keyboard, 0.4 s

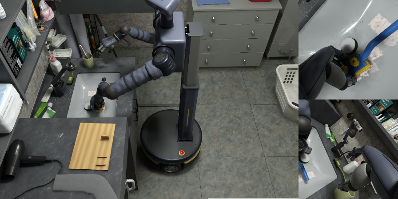R -363 1306 1521, -49 87 -8, -66 -43 -61, 72, tips 15 3 124, 24 90 125, 6 90 125, -10 40 66, -21 39 60. L -418 1604 1295, 19 98 -2, 98 -19 1, 42, tips 16 -18 124, 21 -75 125, 4 -75 125, -12 -74 122, -28 -72 110. Base. Camera 2323, -3 77 64, 100 3 0

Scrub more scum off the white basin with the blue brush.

R> x1 L> d3 s2 l1 x15
